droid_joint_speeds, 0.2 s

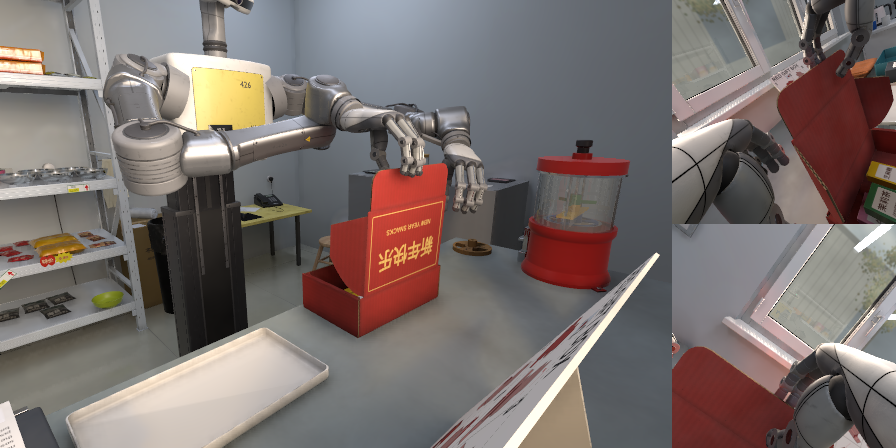R joints 61 30 -62 108 5 -92 80, 717 -26 1085, 45 -3 -89, 89 -6 45, 32, tips 15 27 134, 25 75 135, 6 75 135, -11 75 131. L joints 56 57 -58 102 72 -39 22, 716 159 1000, 4 -29 -96, -79 58 -21, 69, tips 12 -9 134, 25 -94 135, 6 -94 135, -12 -94 131. Torso joints 765. Base. Camera 1089 -572 1165, -68 69 -25, 71 70 0

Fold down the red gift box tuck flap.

[0.00, 0.00, 0.00, 0.00, 0.00, 0.00, 0.00, 0.77, 0.004, 0.021, 0.000, 0.000, -0.020, 0.000, 0.000, -0.018, -0.001, 0.000, -0.025, 0.000, 0.00, 0.00, 0.00, 0.00, 0.00, 0.00, 0.00, 0.34, 0.000, 0.000, 0.000, 0.000, 0.000, 0.000, 0.000, 0.000, 0.000, 0.000, 0.000, 0.000, 0.000, 0.000, 0.000, 0.00]
